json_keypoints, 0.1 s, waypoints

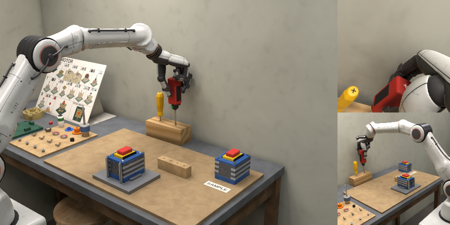R 874 -48 1021, 14 -5 -99, 95 -27 15, 36, tips 20 37 176, 33 92 178, 9 97 177, -14 61 80, -31 59 72. Base. Camera -407 -1050 1496, 73 59 -33, 62 -78 -2
{"arm": {"points": [856.9, -42.0, 1139.7, 847.3, -40.2, 1016.8, 900.5, -55.6, 1025.2], "thumb": [20.1, 37.2, 175.9], "index": [33.4, 92.2, 177.9], "middle": [9.4, 97.1, 177.4], "ring": [-14.2, 61.4, 79.6], "little": [-31.0, 59.0, 72.0]}, "base": [0.0, 0.0, 0.000]}

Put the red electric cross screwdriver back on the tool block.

{"arm": {"points": [857.3, -42.3, 1097.7, 854.3, -42.2, 976.0, 893.5, -53.6, 982.0], "thumb": [27.0, 83.4, 157.8], "index": [30.4, 69.2, 169.9], "middle": [8.7, 78.0, 170.3], "ring": [-14.4, 61.5, 79.3], "little": [-30.2, 58.6, 72.5]}, "base": [0.4, -0.4, 0.000]}
